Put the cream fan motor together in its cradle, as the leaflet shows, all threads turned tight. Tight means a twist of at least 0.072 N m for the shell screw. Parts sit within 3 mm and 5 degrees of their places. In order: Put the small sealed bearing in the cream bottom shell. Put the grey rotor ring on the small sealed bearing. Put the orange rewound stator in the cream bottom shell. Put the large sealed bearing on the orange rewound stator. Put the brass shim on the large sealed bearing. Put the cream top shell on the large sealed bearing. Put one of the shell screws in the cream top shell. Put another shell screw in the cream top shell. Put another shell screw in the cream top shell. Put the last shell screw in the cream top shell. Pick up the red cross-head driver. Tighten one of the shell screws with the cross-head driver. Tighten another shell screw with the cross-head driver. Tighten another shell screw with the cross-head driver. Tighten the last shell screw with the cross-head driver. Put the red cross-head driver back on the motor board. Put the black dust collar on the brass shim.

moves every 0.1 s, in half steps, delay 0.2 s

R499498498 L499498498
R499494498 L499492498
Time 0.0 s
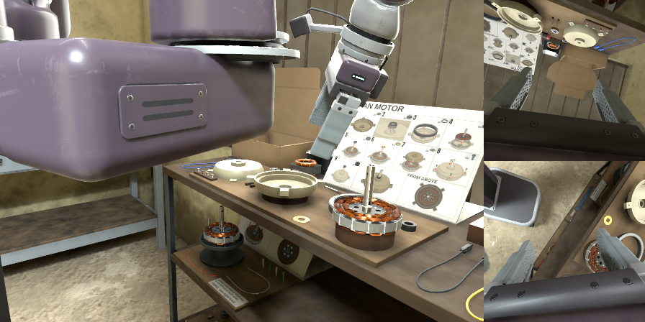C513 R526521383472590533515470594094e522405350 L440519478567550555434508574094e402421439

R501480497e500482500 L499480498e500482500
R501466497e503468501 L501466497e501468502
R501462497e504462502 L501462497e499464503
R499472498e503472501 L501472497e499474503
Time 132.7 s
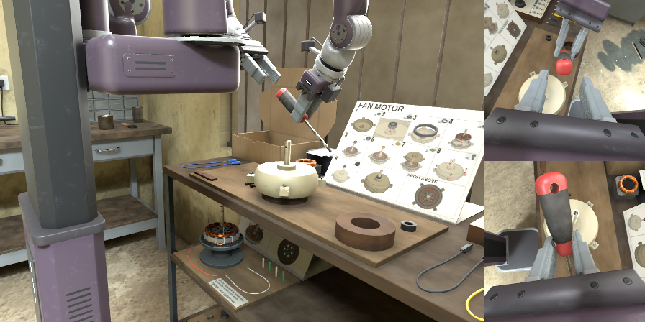C513 R533523466471579554577487562027e537410427 L518502484554564446429500429049e468399503

Re515500505
R497498499 L496498498
L496498500
hold
hold
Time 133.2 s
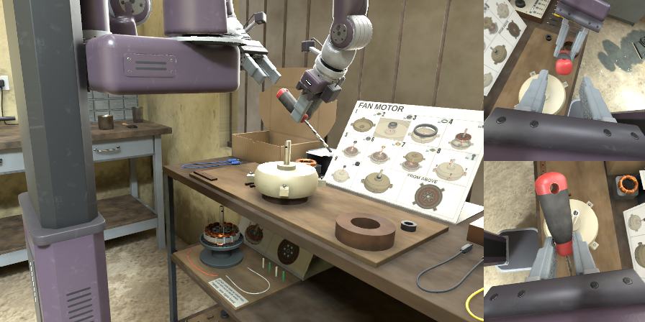C513 R533523466471579554577487562027e537410427 L518502484554564446429500429049e468398503

R497498499
hold
L505506492
L516520481502498499500
L526530473
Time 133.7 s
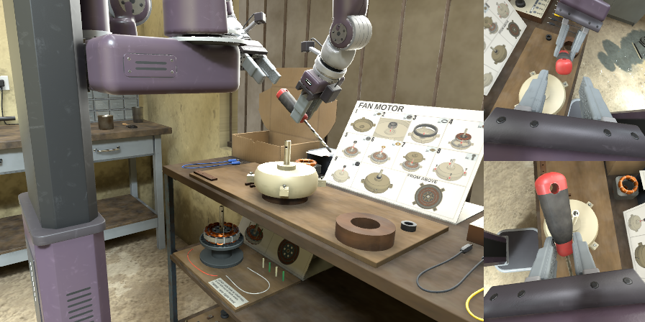C513 R533523467471579554577487562027e537410427 L517502484554564446429500429049e468398503

L531532470
L532534469
L530536468
L526534470
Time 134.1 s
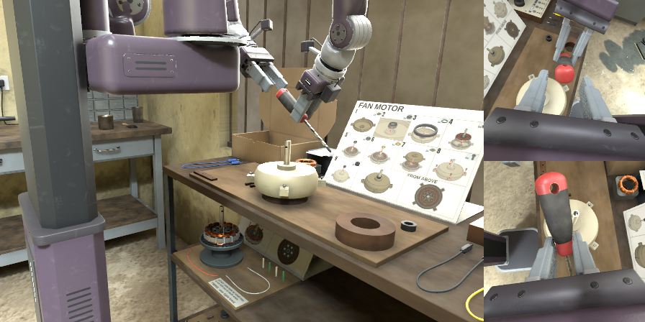C513 R533523467471579554577487562027e537410427 L522507480554565446430500429049e474403501

L524528474
L519524477
L515520482
L509512488
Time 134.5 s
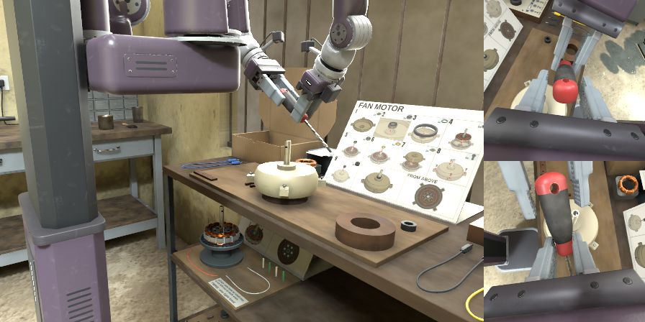C513 R533523467471579554577487562027e537410427 L529515473554565446430500429049e482410498

L503504493
hold
hold
L497498499499500498460
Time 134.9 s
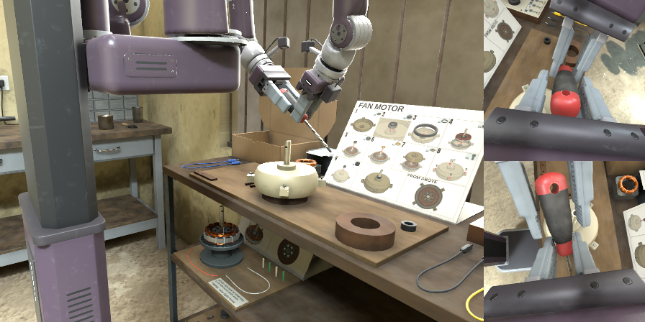C513 R533523466471579554577487562027e537410427 L532518470555564446430500429049e485413496

L497498499499500498460
L498498501500500500460
L498498501500500500490
L498498501500500500490
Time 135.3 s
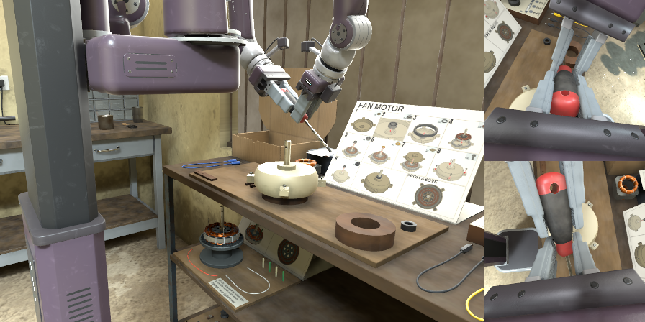C513 R533523467471579554578487562027e537410427 L532518470555564446430500429032e485413496

L498498501500500500490
hold
R497498499502498499500
hold
L497498499
hold
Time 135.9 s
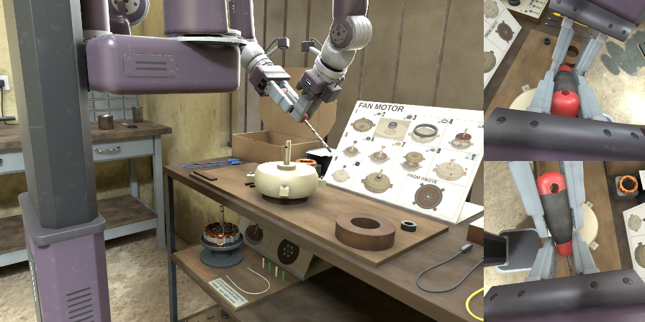C513 R533523467471579554578487562027e537410427 L532518470555564446430501429032e485413496

hold
R497498499500500500519 L497498499500500500500
hold
hold
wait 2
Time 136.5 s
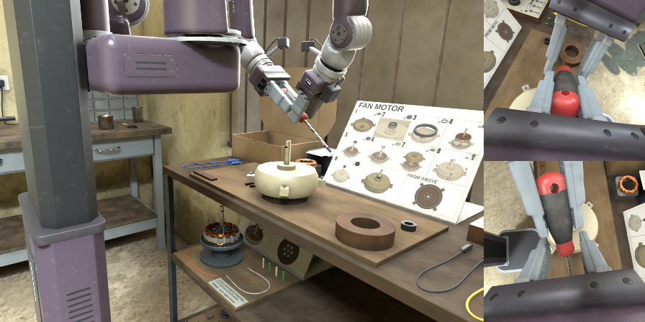C513 R533523467470579554578487562046e537410427 L532518470555564446430500429032e485413496

hold
R506476482
R515452467 L497498499498500504500
R523442453500504500500 L493500488487502524500
R529450447497510499500 L488502477479506550500
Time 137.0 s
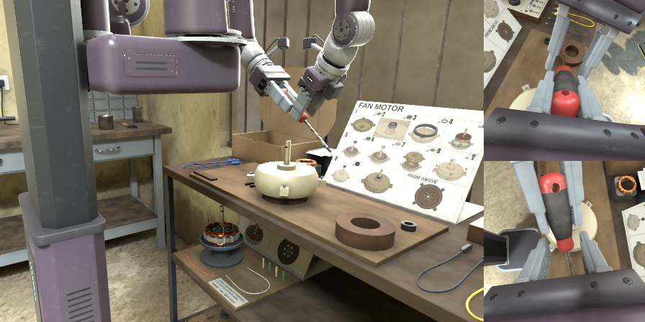C513 R535520464471579554578487562046e536409425 L532518470555564446430500429032e485413496

R538482444492528502500 L482506474490510569500
R543518444489548505500 L479510477507510577500
R549540438490564503500 L481514484533506574500
R553546430493572504500 L482514490559502562500
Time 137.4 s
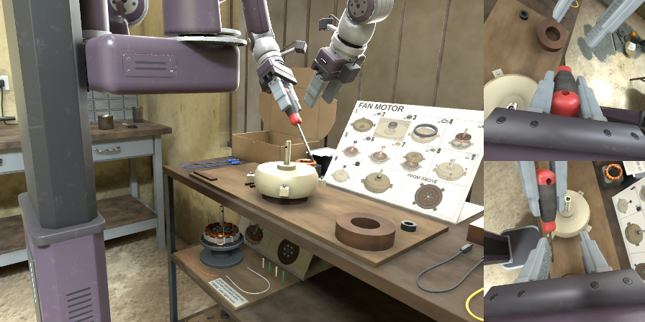C513 R542513454478580556586489549046e534401415 L529520466524575438433467433032e488412494

R554546423499576505500 L487510494574492537500
R556546422503576505500 L495508496580486508500
R551542429507570503500 L500508496564488489500
R544536438511564503500 L505514497538492486500
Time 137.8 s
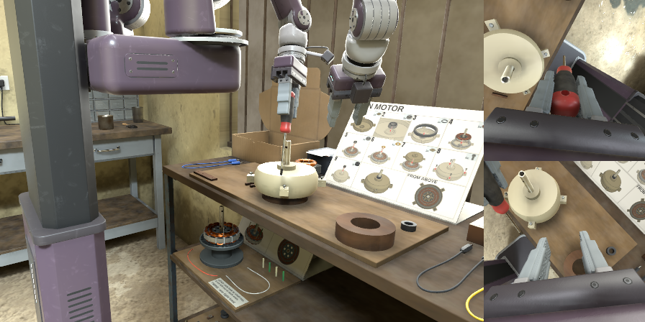C513 R554523439505581558600494500046e539407405 L526523464492597476448476418032e491410479

R538528451510552501500 L502518499515496491500
R527522467507536500500
R516512481504522500500
R505504490
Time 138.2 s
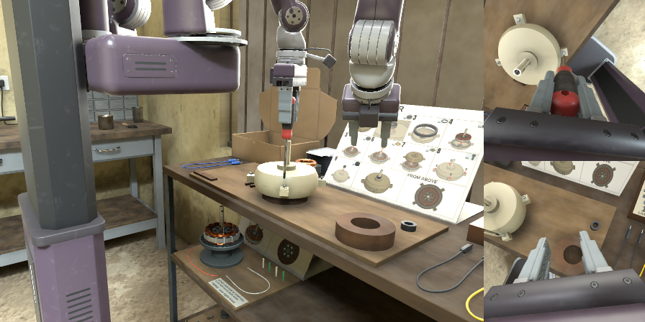C513 R563531427527577557591499459046e545416394 L527526463500600500452500412032e490409467

hold
hold
R497498499500500500500
hold
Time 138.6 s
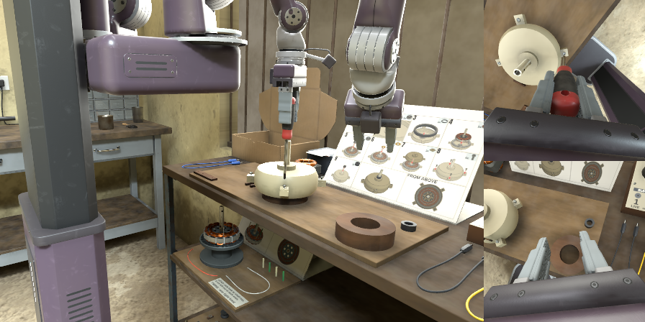C513 R565532425531577557588499453046e546419392 L527526463500600500452500412032e490409467

hold
hold
R497496502
L497498502
R497498502
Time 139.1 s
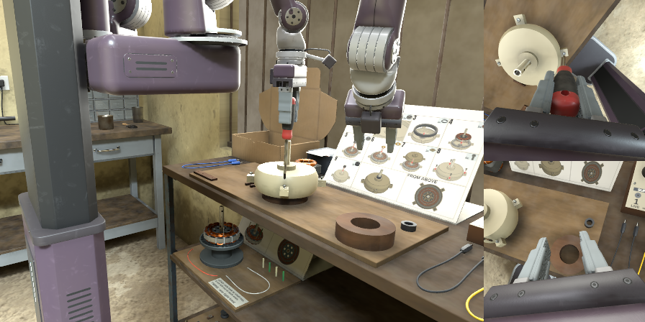C513 R565532425530577557588500453046e546419392 L527526463500600500452500412032e490409467

R497498502 L497498502
R497498502
hold
hold
L497508499
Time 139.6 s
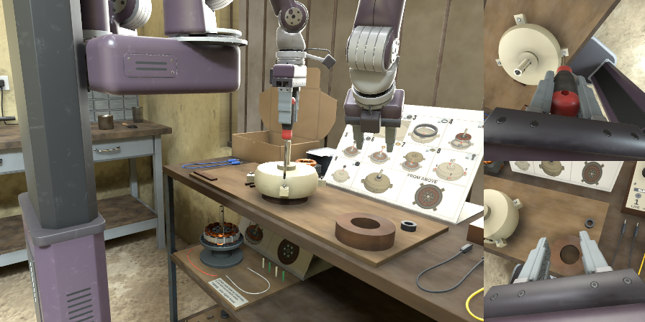C513 R565532426530577557588500453046e546419392 L527526463500600500452500412032e490409467

L497518499
L497518499
L497512499
L497508499
L497506499500508500500
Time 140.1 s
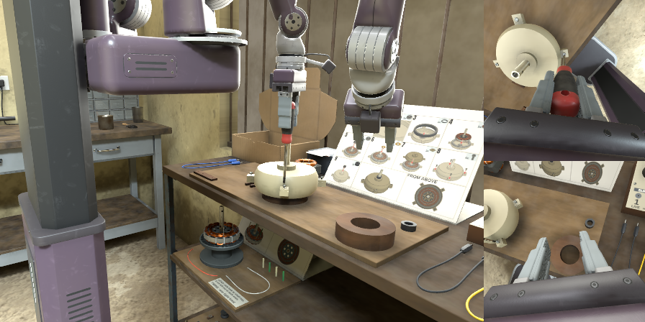C513 R565532426530577557588500453046e546419392 L527529463500600500452500412032e492411467

L496504500500548500500
L496504500500592500500
L496504500498614501500
L497504502498620501500
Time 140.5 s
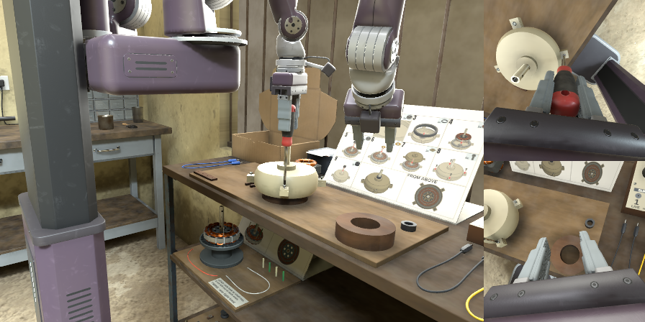C513 R565532426530577557588500453046e546419392 L527531463500600500440501420032e492412467

L495504503500620500500
L494504501500620500500
L495504503500618500500
L495504503500620500500
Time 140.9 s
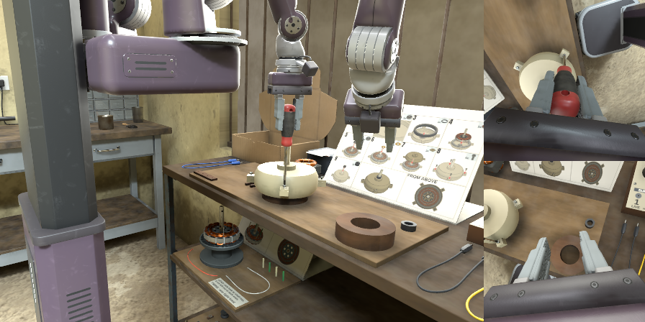C513 R565532426530577557588500453046e546419392 L527531463500600500400500494032e492412467

L497504502500620500500
L497504502500620500500
L497504502500620500500
L497504502499620498500
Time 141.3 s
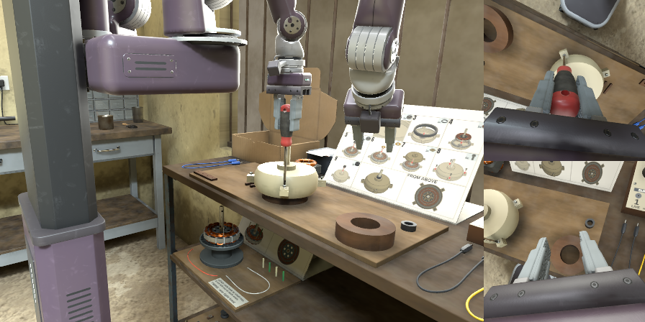C513 R565532426530577557588500453046e546419392 L527531463500600499432500573032e492412467

L497504502499618498500
L499504503499620498500
L499504503500622500500
L498504501499620498500
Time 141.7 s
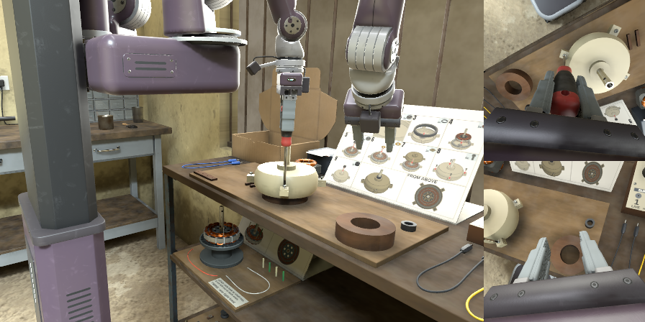C513 R565532426530577557588500453046e546419392 L527531464500600500501500600032e492412467

L498504501501620497500
L500504500499620498500
L500504500499620498500
L497504499499618498500
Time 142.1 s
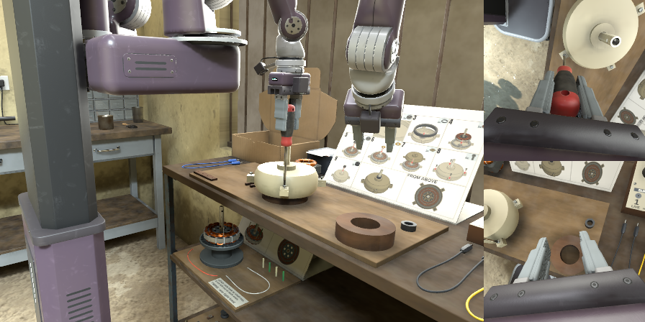C513 R565532426530577557588500453046e546419392 L527531464499600500585501553032e492412468

L497504499499620498500
L499504498499612498500
L497504499499570498500
L497504499499526498500
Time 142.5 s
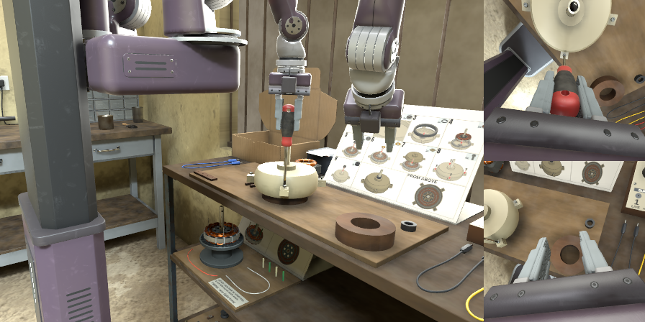C513 R565532426530577557588500453046e546419392 L527531464499600500595501468032e492413467

hold
hold
L498496501
L497490499499492498500
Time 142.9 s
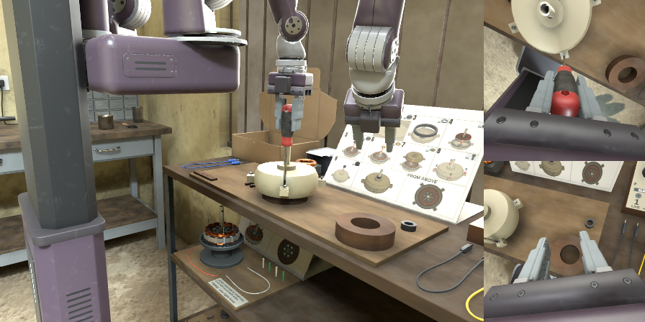C513 R565532426530577557588500453046e546419392 L527531464500600501581501441032e492413467

L496488500500452500500
L496492500500408500500
L495498503500386500500
L497498502500382500500
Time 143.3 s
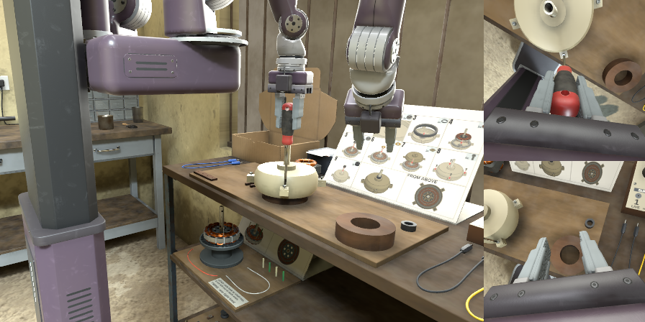C513 R565532426530577557588500453046e546419392 L528529464500600500588500453032e491412467

L496498500500382500500
L496498500500382500500
L496498500500382500500
L496498500500382500500
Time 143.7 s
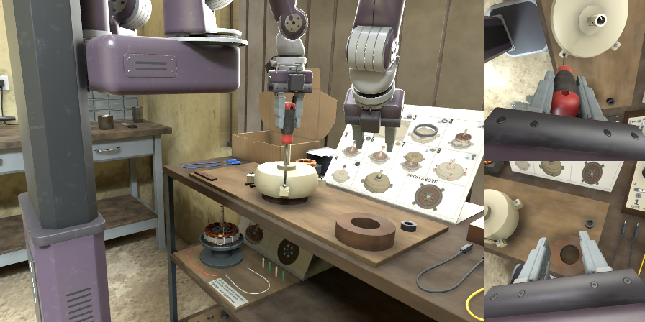C513 R565532426530577557588500453046e546419392 L527529464500600500593500537032e491411468

L496498500500380500500
L497498499500380500500
L497498499500382500500
L496498498500382500500
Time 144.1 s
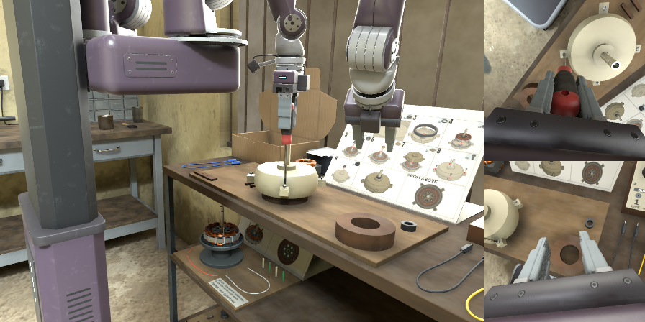C513 R565532426530577557588500453046e546419392 L527529464500600500531500595032e491411468

L496498498500380500500
L497498499500380500500
L497498499500382500500
L497498499500382500500
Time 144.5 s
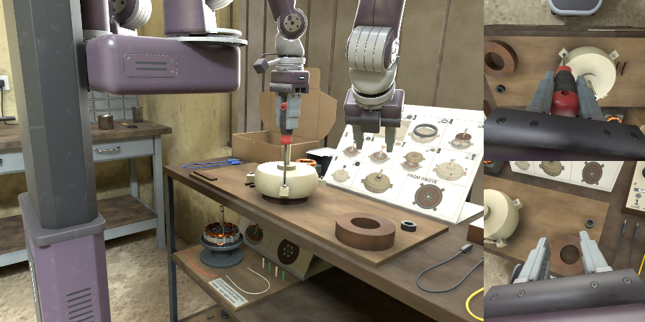C513 R565532426530577557588500453046e546419392 L527529463500600500446500584032e491411467

L497498499502382499500
L500498500502380499500
L500498500500380500500
L498498501500382500500
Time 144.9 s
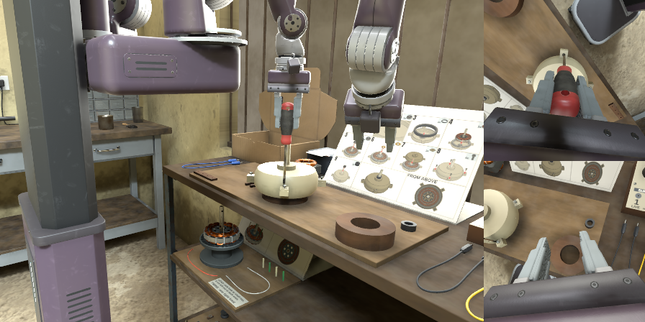C513 R565532426530577557588500453046e546419392 L527529463500600500401500512032e491412467

L498498501502382499500
L498498501502390499500
L497504499500432500500
L497508499500482500500
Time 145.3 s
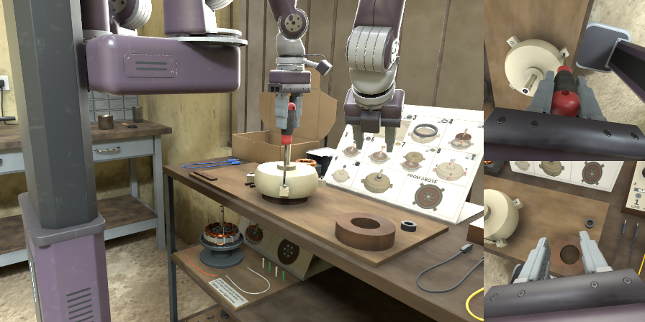C513 R565532426530577557588500453046e546419392 L527529463500600500428500430032e491412467

L497506499499544498500
L496502500500594500500
L494500501500616500500
L494500501500618500500
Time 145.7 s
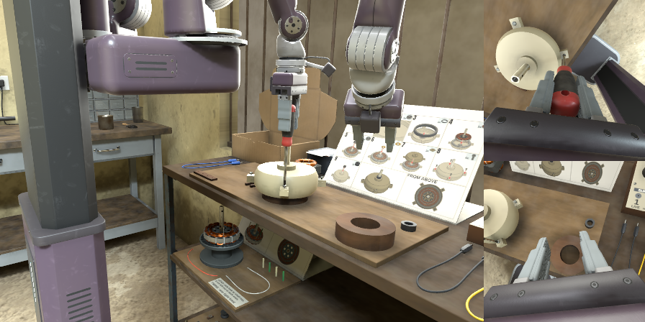C513 R565532426530577557588500453046e546419392 L527531463500600500440500420032e491413467

L495500503500616500500
L497500502500618500500
L497502502501620502500
L497502502500618500500
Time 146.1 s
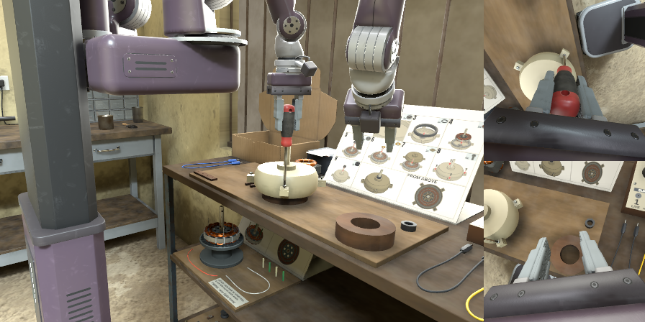C513 R565532426530577557588500453046e546419392 L527531463501600500400501494032e491412467

L497502502500618500500
L497502502500618500500
L497502502500618500500
L497502502500618500500
